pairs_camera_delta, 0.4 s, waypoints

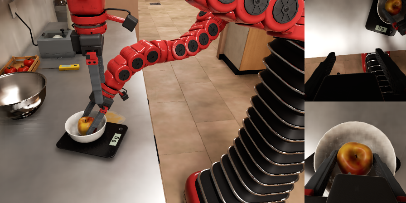R -235 86 827, -54 82 21, -50 -50 70, 67. L -124 -33 548, 0 81 58, -12 -58 81, 80. Camera 614, 0 -82 -58

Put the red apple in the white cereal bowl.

R: position x=+0 y=-1 z=+0 rotation rx=-0.1 ry=+0.0 rz=+0.0 grip=+13 | L: position x=+0 y=+0 z=+0 rotation rx=-0.1 ry=+0.0 rz=+0.0
